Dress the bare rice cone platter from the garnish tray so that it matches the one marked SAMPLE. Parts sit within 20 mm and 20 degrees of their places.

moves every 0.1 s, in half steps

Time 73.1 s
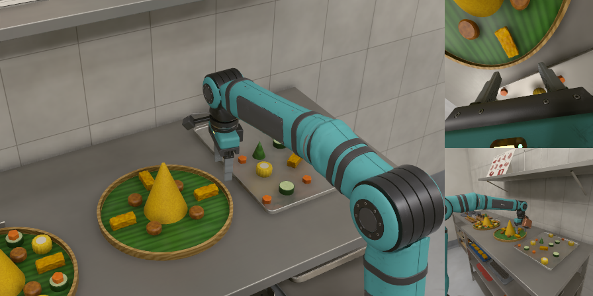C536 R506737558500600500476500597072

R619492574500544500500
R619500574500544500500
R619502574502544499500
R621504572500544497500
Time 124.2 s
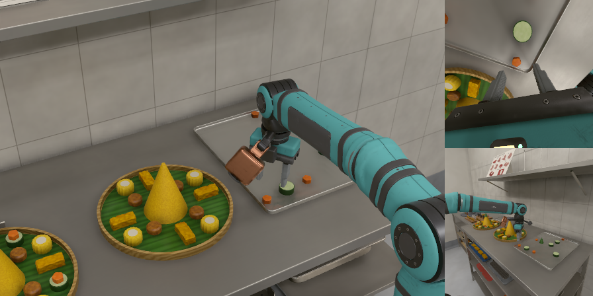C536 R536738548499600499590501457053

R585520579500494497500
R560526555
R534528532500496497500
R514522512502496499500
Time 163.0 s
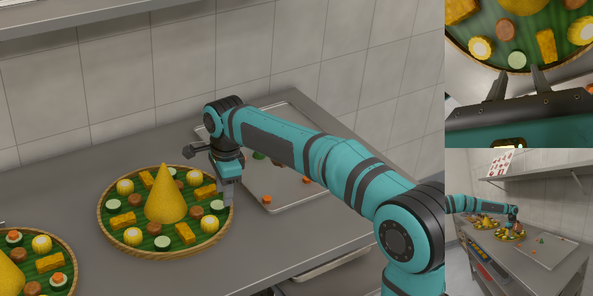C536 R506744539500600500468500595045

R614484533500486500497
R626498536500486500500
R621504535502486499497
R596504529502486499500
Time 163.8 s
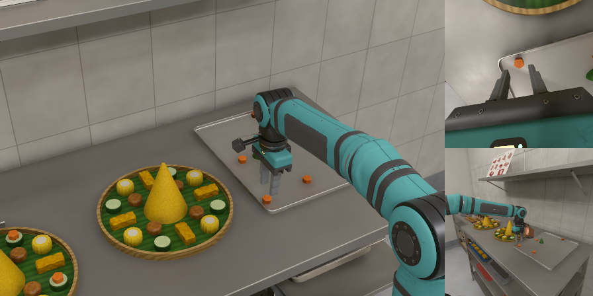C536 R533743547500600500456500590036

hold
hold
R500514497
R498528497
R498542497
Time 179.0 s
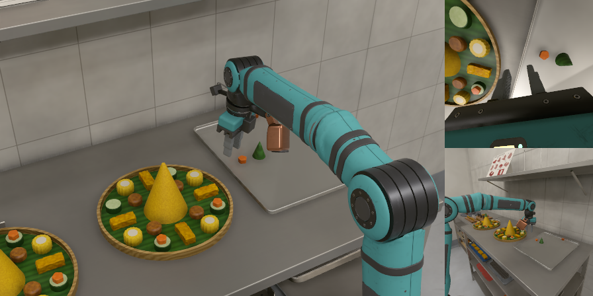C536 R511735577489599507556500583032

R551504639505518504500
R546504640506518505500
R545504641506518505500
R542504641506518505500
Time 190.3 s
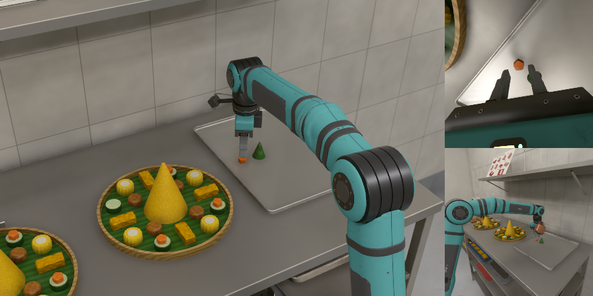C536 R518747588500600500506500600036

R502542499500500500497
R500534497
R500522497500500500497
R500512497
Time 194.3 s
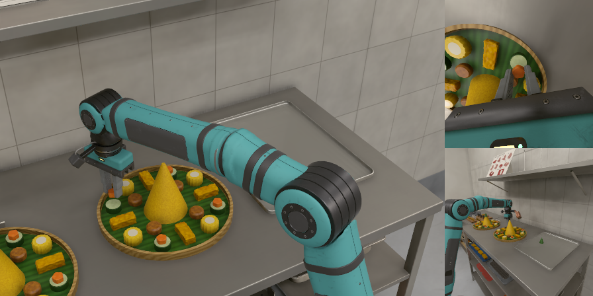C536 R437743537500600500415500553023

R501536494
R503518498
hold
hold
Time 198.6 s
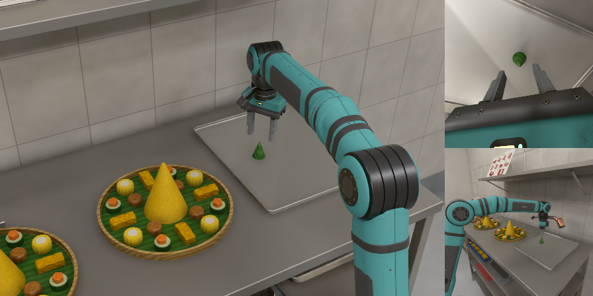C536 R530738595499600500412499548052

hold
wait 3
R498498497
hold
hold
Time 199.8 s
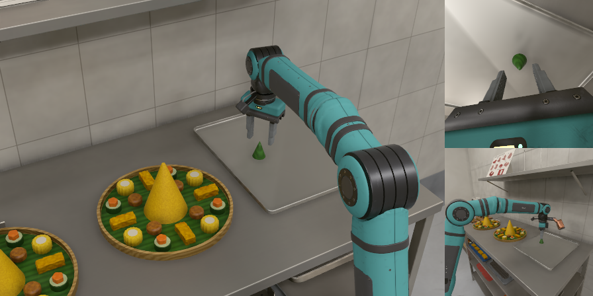C536 R530742594500600500412500548052

R500560497
R500556497500498500500
R500546497500498500497
R500530497
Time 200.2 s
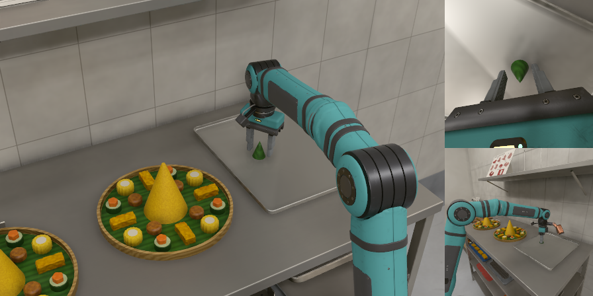C536 R530751594500600500412500548049

R499518498500500500497
hold
hold
hold
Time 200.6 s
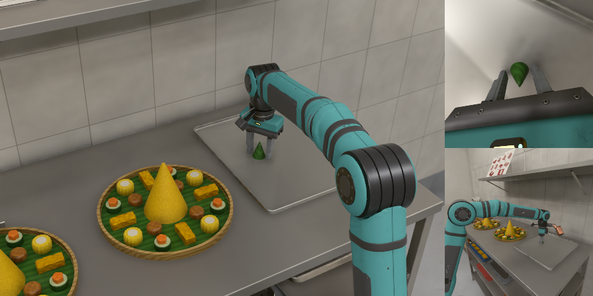C536 R530753594500600500412500548046

R500498497500500500497
hold
R502498499500500500497
hold
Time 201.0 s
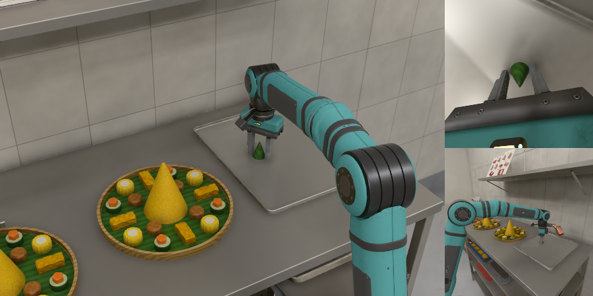C536 R530753594500600500412500548040

R502498499500500500497
hold
R500498497500500500497
hold
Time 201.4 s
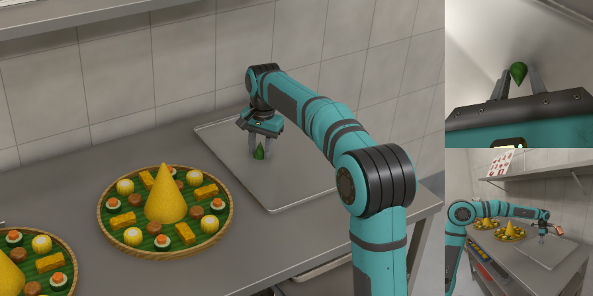C536 R530753594500600500412500548035

R499500498500500500497
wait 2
R499478498
R496456495500500500497
R483424480
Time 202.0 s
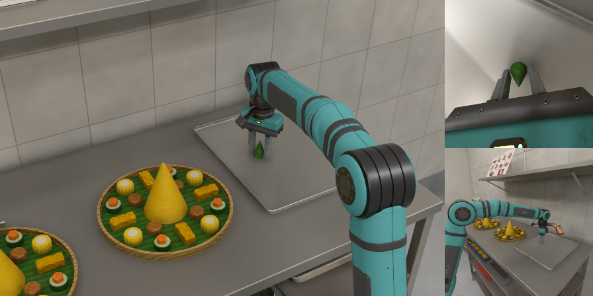C536 R530751594500600499412500548033

R464406462
R439408438
R422418421
R408432409
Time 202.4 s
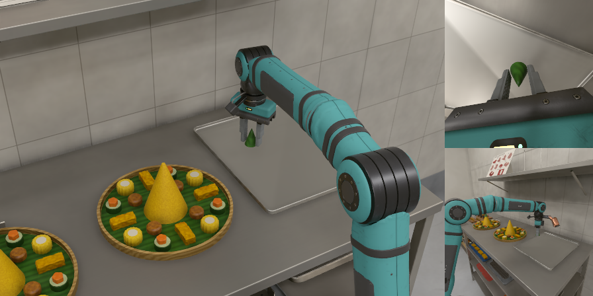C536 R521736586500600500412500548033

R404440404
R403446403500500500500
R403448403
R402452401
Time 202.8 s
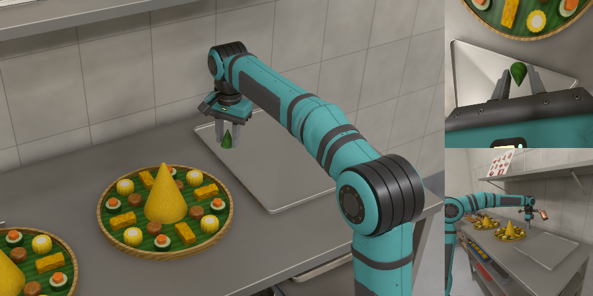C536 R505727571500600500412500548033

R402452401
R402454401
R402454401
R403454403
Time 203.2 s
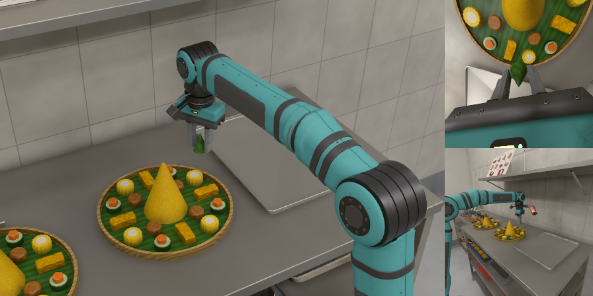C536 R488720555501600500412500548033

R407456407
R415466416
R428484426
R450514450
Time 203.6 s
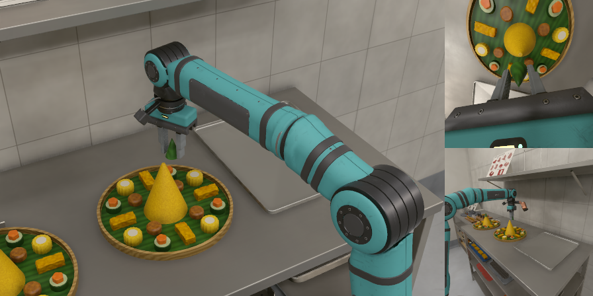C536 R473714540501600500412500548033

R474542472
R492556489
R500552497
R503538498
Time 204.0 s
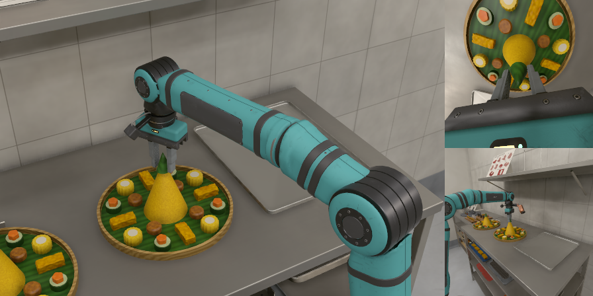C536 R469722537500600500412500548033

R502524499
R502512499
R502504499
hold
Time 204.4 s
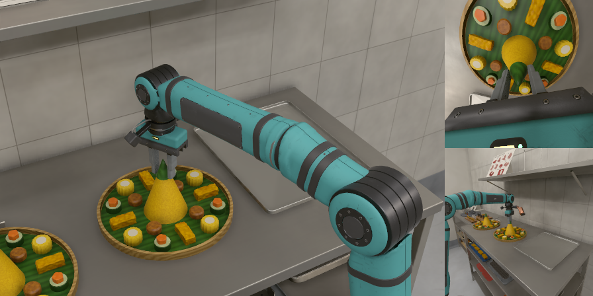C536 R469725537500600500412500548034

hold
R503498498500500500514
hold
hold
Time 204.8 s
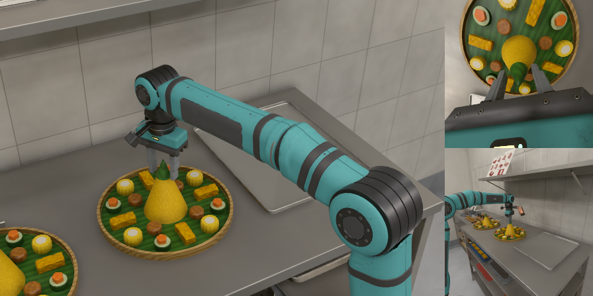C536 R469725537500600500412500548048

hold
R503494500
R503478500
R502458499
R500428493
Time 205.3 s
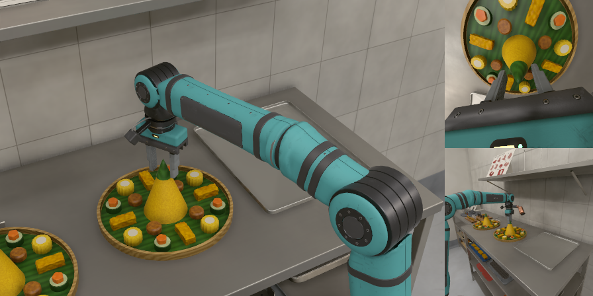C536 R469723537500600500412500548048

R494410482501500502522
R485414466
R478432454
R478456454
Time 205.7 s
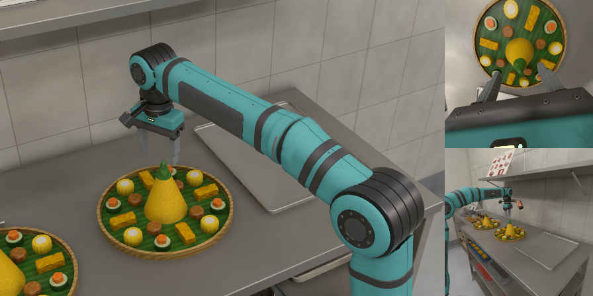C536 R467710532500600501412500548070

R484472465
R492486479
hold
R502496496
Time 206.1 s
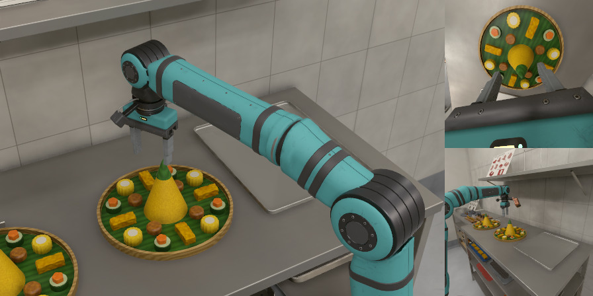C536 R464707528500600501412500548070

hold
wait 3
R506496501
hold
hold
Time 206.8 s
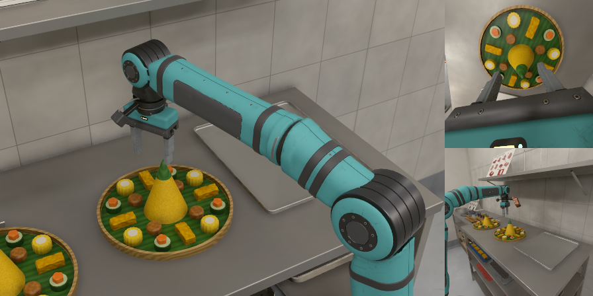C536 R465706528500600500412500548070

hold
R503498498
hold
hold
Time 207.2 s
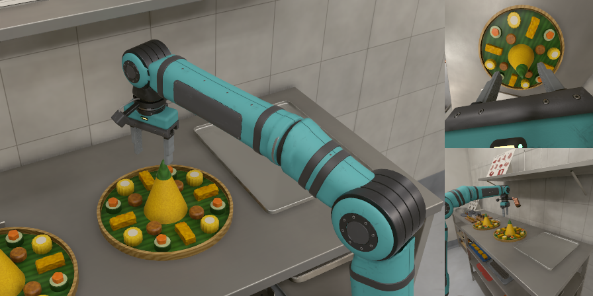C536 R465707528500600500412500548070

hold
hold
hold
hold
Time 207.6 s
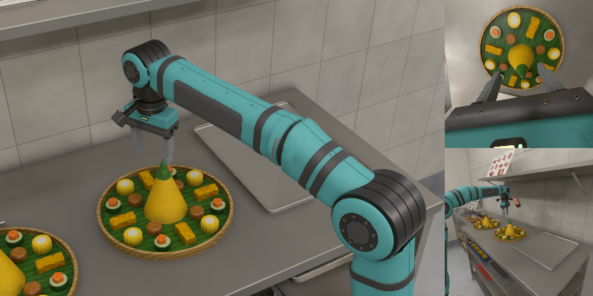C536 R465707528500600500412500548070

done
